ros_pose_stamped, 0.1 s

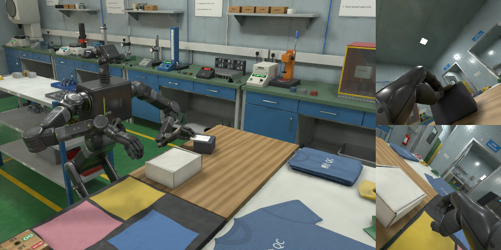R 512 -202 987, 33 12 -94, 88 33 35, 30, tips 15 25 124, 21 69 125, 4 69 126, -13 70 121, -28 72 109. L 430 306 897, 91 36 -21, -20 -8 -98, 0, tips 15 -41 124, 21 -52 125, 4 -53 125, -13 -52 122, -28 -50 109. Base. Camera 1551 -1046 1659, -61 71 -36, 76 65 1
right_pose: {position: {x: 0.5117, y: -0.2017, z: 0.9873}, orientation: {x: 0.560, y: 0.809, z: 0.146, w: 0.102}}
right_gripper: {position: 0.0295}
right_thumb: {thumb_x: 0.0149, thumb_y: 0.0246, thumb_z: 0.1244}
right_index: {index_x: 0.0212, index_y: 0.0690, index_z: 0.1254}
right_middle: {middle_x: 0.0038, middle_y: 0.0693, middle_z: 0.1257}
right_ring: {ring_x: -0.0128, ring_y: 0.0695, ring_z: 0.1213}
right_little: {little_x: -0.0278, little_y: 0.0720, little_z: 0.1094}
left_pose: {position: {x: 0.4303, y: 0.3057, z: 0.8968}, orientation: {x: -0.644, y: 0.436, z: -0.352, w: 0.521}}
left_gripper: {position: 0.0000}
left_thumb: {thumb_x: 0.0151, thumb_y: -0.0409, thumb_z: 0.1239}
left_index: {index_x: 0.0205, index_y: -0.0525, index_z: 0.1253}
left_middle: {middle_x: 0.0042, middle_y: -0.0531, middle_z: 0.1248}
left_ring: {ring_x: -0.0126, ring_y: -0.0516, ring_z: 0.1224}
left_little: {little_x: -0.0278, little_y: -0.0505, little_z: 0.1092}
base: {forward: 0.0000, left: 0.0000, turn_left: 0.000}

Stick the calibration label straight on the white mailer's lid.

right_pose: {position: {x: 0.5117, y: -0.2016, z: 0.9873}, orientation: {x: 0.560, y: 0.809, z: 0.146, w: 0.102}}
right_gripper: {position: 0.0297}
right_thumb: {thumb_x: 0.0147, thumb_y: 0.0246, thumb_z: 0.1249}
right_index: {index_x: 0.0213, index_y: 0.0691, index_z: 0.1254}
right_little: {little_x: -0.0278, little_y: 0.0721, little_z: 0.1094}
left_pose: {position: {x: 0.4292, y: 0.3049, z: 0.9001}, orientation: {x: -0.645, y: 0.436, z: -0.353, w: 0.519}}
left_gripper: {position: 0.0003}
left_thumb: {thumb_x: 0.0162, thumb_y: -0.0542, thumb_z: 0.1189}
left_index: {index_x: 0.0200, index_y: -0.0460, index_z: 0.1233}
left_middle: {middle_x: 0.0043, middle_y: -0.0505, middle_z: 0.1237}
left_ring: {ring_x: -0.0119, ring_y: -0.0476, ring_z: 0.1207}
left_little: {little_x: -0.0276, little_y: -0.0510, little_z: 0.1092}
base: {forward: 0.0001, left: 0.0000, turn_left: 0.000}
